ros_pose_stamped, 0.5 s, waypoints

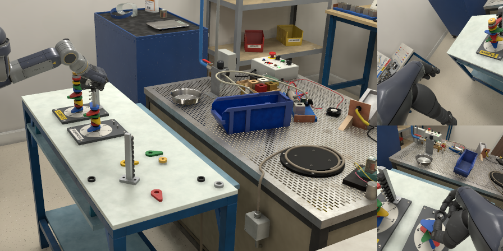R 546 -432 183, 37 16 -91, 41 -91 0, 11, tips 18 28 106, 18 65 108, 6 44 67, -10 42 60, -21 40 54. L 492 -50 342, 0 0 -100, -100 0 0, 96, tips 15 12 123, 21 -106 124, 4 -106 125, -13 -107 122, -28 -104 102. Base. Camera -1335 -691 886, 91 -5 -41, -5 -100 2
right_pose: {position: {x: 0.5465, y: -0.4320, z: 0.1827}, orientation: {x: -0.957, y: -0.204, z: -0.202, w: 0.043}}
right_gripper: {position: 0.0112}
right_thumb: {thumb_x: 0.0178, thumb_y: 0.0283, thumb_z: 0.1063}
right_index: {index_x: 0.0175, index_y: 0.0646, index_z: 0.1076}
right_middle: {middle_x: 0.0064, middle_y: 0.0444, middle_z: 0.0674}
right_ring: {ring_x: -0.0104, ring_y: 0.0415, ring_z: 0.0599}
right_little: {little_x: -0.0213, little_y: 0.0402, little_z: 0.0544}
left_pose: {position: {x: 0.4916, y: -0.0497, z: 0.3416}, orientation: {x: 0.708, y: -0.707, z: -0.001, w: 0.000}}
left_gripper: {position: 0.0960}
left_thumb: {thumb_x: 0.0150, thumb_y: 0.0120, thumb_z: 0.1231}
left_index: {index_x: 0.0211, index_y: -0.1056, index_z: 0.1242}
left_middle: {middle_x: 0.0039, middle_y: -0.1062, middle_z: 0.1253}
left_ring: {ring_x: -0.0126, ring_y: -0.1069, ring_z: 0.1215}
left_little: {little_x: -0.0282, little_y: -0.1044, little_z: 0.1022}
base: {forward: 0.0000, left: 0.0000, turn_left: 0.000}

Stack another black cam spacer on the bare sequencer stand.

right_pose: {position: {x: 0.5465, y: -0.4313, z: 0.1570}, orientation: {x: -0.957, y: -0.203, z: -0.201, w: 0.043}}
right_gripper: {position: 0.0085}
right_thumb: {thumb_x: 0.0172, thumb_y: 0.0294, thumb_z: 0.1058}
right_index: {index_x: 0.0184, index_y: 0.0609, index_z: 0.1065}
right_middle: {middle_x: 0.0064, middle_y: 0.0444, middle_z: 0.0669}
right_ring: {ring_x: -0.0105, ring_y: 0.0415, ring_z: 0.0598}
right_little: {little_x: -0.0207, little_y: 0.0402, little_z: 0.0545}
left_pose: {position: {x: 0.4915, y: -0.0495, z: 0.3416}, orientation: {x: 0.708, y: -0.707, z: -0.001, w: 0.000}}
base: {forward: 0.0001, left: 0.0001, turn_left: 0.000}
